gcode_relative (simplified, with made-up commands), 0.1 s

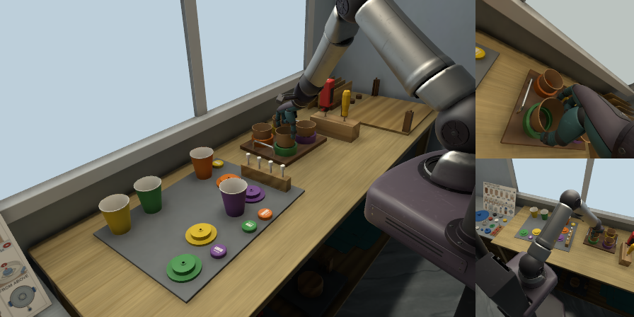R 688 -75 100, 0 -2 -100, 100 -3 0, 48, tips 16 5 125, 15 89 126, 6 46 63, -10 43 56, -22 42 51. Base. Camera -215 655 645, 76 -43 -49, -52 -85 -5

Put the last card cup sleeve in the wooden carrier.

G91 G1 X0.2 Y0.1 Z-5.0 A0.0 B0.0 C0.0 S32.3
M100 (thumb) -1.5 0.1 -0.1
